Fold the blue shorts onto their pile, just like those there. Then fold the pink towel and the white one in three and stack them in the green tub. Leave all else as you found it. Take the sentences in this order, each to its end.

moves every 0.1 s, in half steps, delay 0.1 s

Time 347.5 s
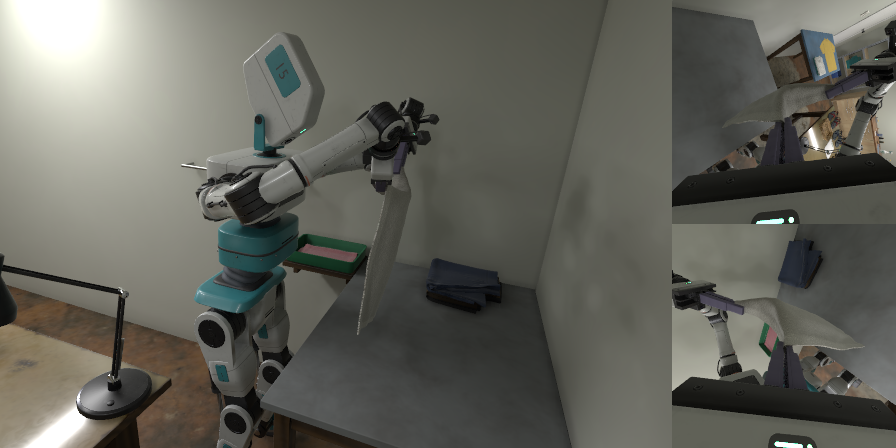C519 R532564503511567573494574433003e462557436 L549564547477568431459428443003e541569643

hold
hold
hold
hold
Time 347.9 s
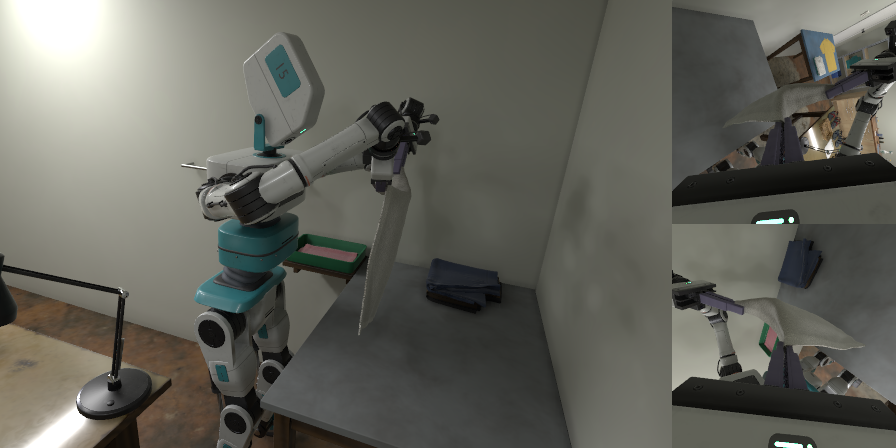C519 R532564503511567573494574433003e462557436 L549564547477568431459428443003e541569643

hold
hold
hold
R504514499 L504512499
R505530496499500498500 L509524497
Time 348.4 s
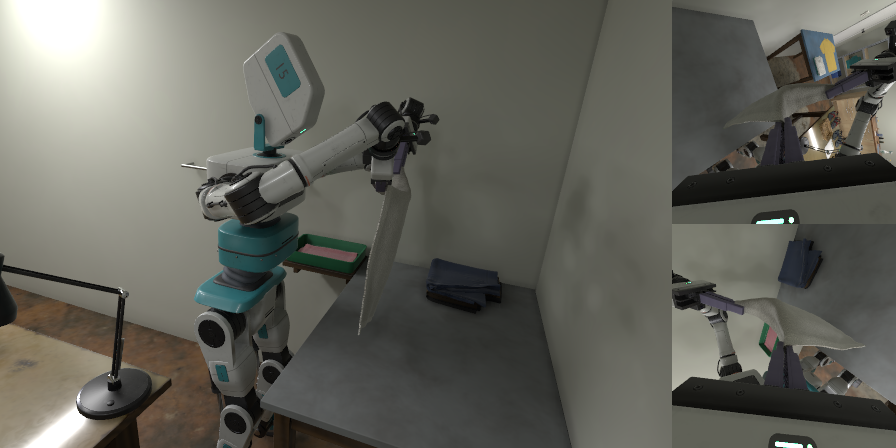C519 R532564503511567573494574433003e462557436 L549564547477568431459428443003e541569643

R507538496 L511530496497500499500
R509536495 L509530497
R508536497499500498500 L508528497
R508536497 L509528497
